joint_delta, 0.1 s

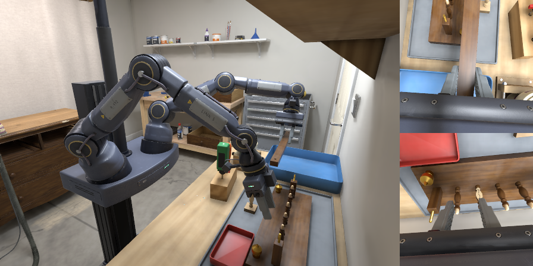R joints -28 57 -22 74 -12 34 23, 653 -71 130, 39 0 -92, 0 100 0, 42. L joints 17 58 0 32 9 93 73, 636 318 202, -1 -49 -87, -100 1 0, 25. Torso joints 581. Base. Camera 722 -597 542, -46 82 -33, 88 48 -1

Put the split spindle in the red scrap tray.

R457538464503489424555500 L506504499485500512495485 B500500500
